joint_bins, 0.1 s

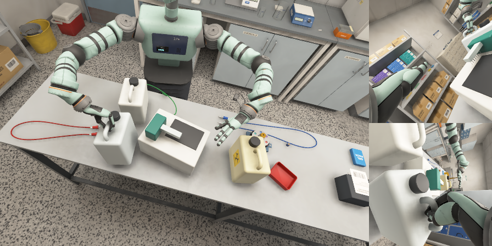R joints 81 58 -44 66 135 -86 -60, 649 -224 201, 51 8 -86, -13 99 2, 0, tips 13 48 98, 18 48 103, 5 41 99. L joints 79 67 -51 76 123 -49 -10, 669 231 226, 33 -32 -89, -67 59 -46, 25, tips 47 -87 62, 23 -121 81, 4 -129 86. Torso joints 237. Base. Camera 1003 6 853, -52 10 -85, 1 99 11

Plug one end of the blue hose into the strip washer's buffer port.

129 129 128 130 128 128 130 0 128 128 128 128 128 128 128 128 128 128 128 128 128 128 128 128 80 128 128 128 128 128 128 128 128 128 128 128 128 128
